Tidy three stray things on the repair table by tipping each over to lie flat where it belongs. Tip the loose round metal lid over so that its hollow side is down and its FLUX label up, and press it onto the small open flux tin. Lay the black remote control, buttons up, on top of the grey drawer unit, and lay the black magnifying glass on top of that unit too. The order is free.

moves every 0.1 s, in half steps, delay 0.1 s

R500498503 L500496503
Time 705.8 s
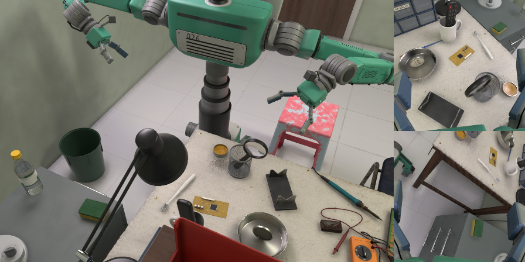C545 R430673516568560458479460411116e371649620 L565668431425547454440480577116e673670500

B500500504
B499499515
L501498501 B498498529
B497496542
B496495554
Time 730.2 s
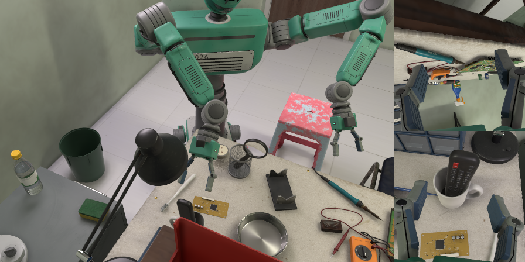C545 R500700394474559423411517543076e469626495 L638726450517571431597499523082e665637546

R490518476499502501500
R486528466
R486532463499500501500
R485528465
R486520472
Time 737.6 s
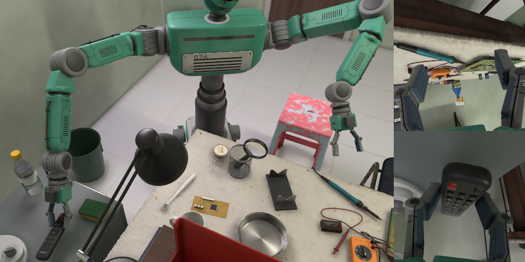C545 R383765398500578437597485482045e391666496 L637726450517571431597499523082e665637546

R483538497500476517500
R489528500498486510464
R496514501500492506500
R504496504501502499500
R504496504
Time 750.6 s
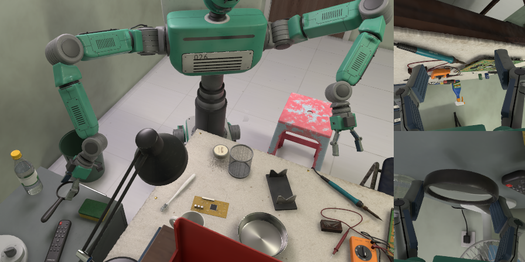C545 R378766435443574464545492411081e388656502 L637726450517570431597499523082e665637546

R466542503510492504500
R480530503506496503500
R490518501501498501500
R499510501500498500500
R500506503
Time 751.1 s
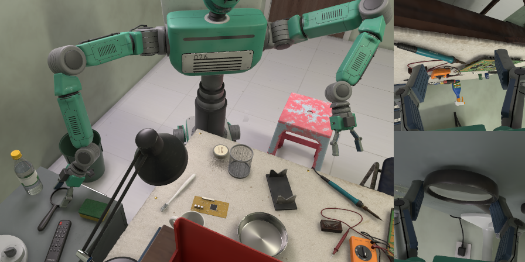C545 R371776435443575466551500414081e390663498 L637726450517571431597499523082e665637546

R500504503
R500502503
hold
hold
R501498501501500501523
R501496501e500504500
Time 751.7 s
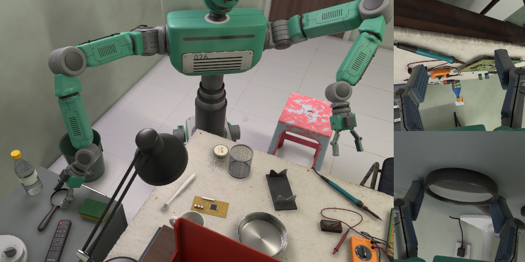C545 R371777435443575466551500414081e390664498 L637726450517570431597499523082e665637545

R503490503
R504478507
R510460507
R514446509499500501500
R518430513496500504500
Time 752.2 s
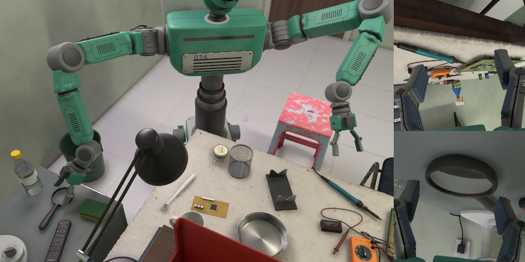C545 R373771436442574466551500414101e389662499 L637726450517570431597499523082e665638546

R520420514496500507500
R521418513
R521424513500502500500e496456527
R517436511503502497500e496462527
R513450510504500496500
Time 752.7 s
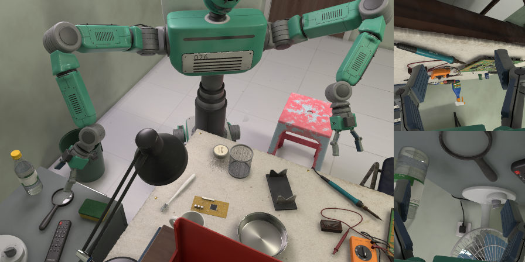C545 R377753439441572464551500414104e387648507 L637726450517571431597499523082e665637546

R508466506503500497500
R507476504501500496500
hold
R500494503
hold
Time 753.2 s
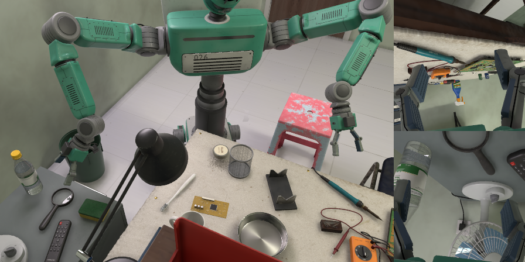C545 R380745440443575466551500414104e386643512 L637726450517570431597499523082e665638546

hold
hold
hold
R501496501
R503496500
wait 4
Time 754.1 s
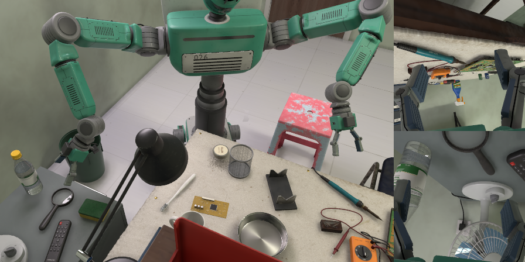C545 R380745440443575466551500414104e387643511 L637726450517571431597499523082e665638546

hold
hold
hold
hold
hold
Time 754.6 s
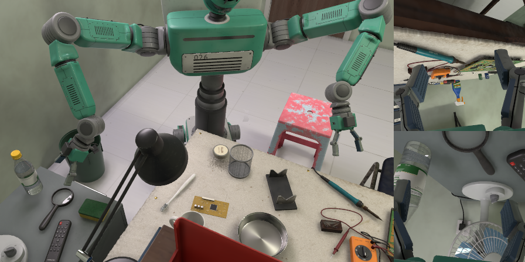C545 R380745440443575466551500414104e387643511 L637726450517570431597499523082e665638546

done
